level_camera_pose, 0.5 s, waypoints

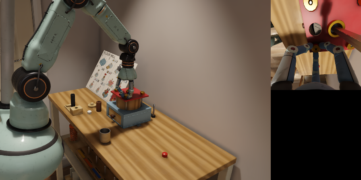R -20 471 1145, 0 100 0, 100 0 -1, 21, tips 0 -18 146, 16 9 147, -16 9 147. Base. Camera 641, 2 36 93, 100 -5 0
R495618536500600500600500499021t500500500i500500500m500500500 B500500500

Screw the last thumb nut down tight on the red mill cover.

R495618536500600500571500570034t500493500i505503499m494504500
